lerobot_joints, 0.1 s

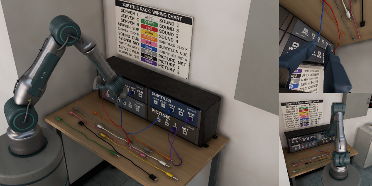R joints 34 30 121 -99 -40 55, 551 -159 216, 58 37 -73, -40 90 14, 30. Torso joints 232. Base. Camera -738 -980 1170, 76 40 -52, 46 -89 -1
{"j1.pos": 33.7, "j2.pos": 30.2, "j3.pos": 121.5, "j4.pos": -99.1, "j5.pos": -39.6, "j6.pos": 54.6, "grip.pos": 33, "t1.pos": 232.1, "forward.pos": 0.0, "left.pos": 0.0, "turn_left.pos": 0.0}

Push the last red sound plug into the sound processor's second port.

{"j1.pos": 27.6, "j2.pos": 34.2, "j3.pos": 119.1, "j4.pos": -101.5, "j5.pos": -37.8, "j6.pos": 55.9, "grip.pos": 33, "t1.pos": 232.1, "forward.pos": 0.0, "left.pos": 0.0, "turn_left.pos": 0.0}
